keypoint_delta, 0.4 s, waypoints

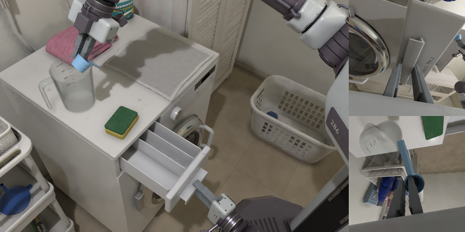R -215 514 592, -43 86 -27, 80 22 -57, 9. L 104 846 432, -67 0 75, 0 -100 0, 24. Camera 860, 4 77 64, 100 -5 0

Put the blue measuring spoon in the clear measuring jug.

R460499557487493512460483510 L498501499500522499500477499
